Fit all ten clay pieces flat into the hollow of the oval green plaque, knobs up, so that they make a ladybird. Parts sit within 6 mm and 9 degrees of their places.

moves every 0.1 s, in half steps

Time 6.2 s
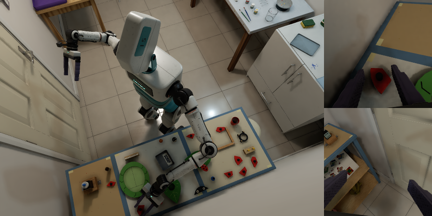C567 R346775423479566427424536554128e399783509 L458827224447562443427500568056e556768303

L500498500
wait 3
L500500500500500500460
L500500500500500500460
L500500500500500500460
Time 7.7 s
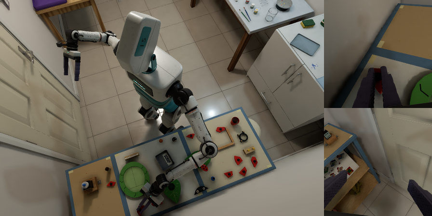C567 R346775423479566427424536554128e399783509 L458824224448562441425500566013e556767303

L501468507500482500500
L500470513500474500500
L501472522500468500500
L502476529500466500500
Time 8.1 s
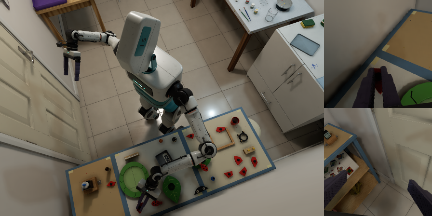C567 R346775423479566427424536554128e399783509 L458817228462562432413500549013e555768303

L499480535500466500500
L501486536500464500500
L502490538500464500500
L501492540501466498500
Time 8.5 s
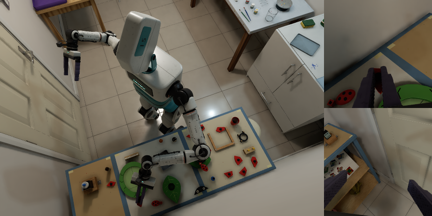C567 R346775423479566427424536554128e399783509 L459814237481562424403500524013e547773301

L503494541501466498500
L503498541500466500500
L503500541500466500500
L503498546501468498500
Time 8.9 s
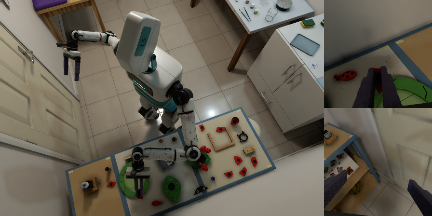C567 R346775423479566427424536554128e399783509 L459813247501562422400500498013e535779301

L502498556501472498500
L500502571500482500500
L499506586500492500500
L499510586e482494496
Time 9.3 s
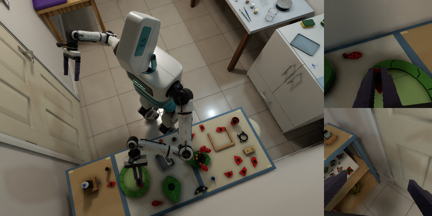C567 R346775423479566427424536554128e399783509 L459814264510562422401499487013e526784303

L496514573e477440469
L499516555e476418462
L504524533e484454482
L506528516e495494497
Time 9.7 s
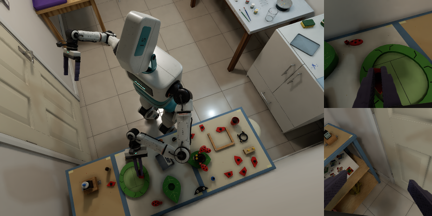C567 R346775423479565427424536554128e400783509 L459818274510562422401500487013e521772297

L502518505
hold
hold
hold
L498508499
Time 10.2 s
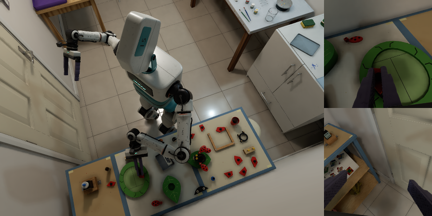C567 R346775423479566427424536554128e399784509 L459819274510562422401500487013e521773297

L498516499
L499518502
L499516502
L502512501
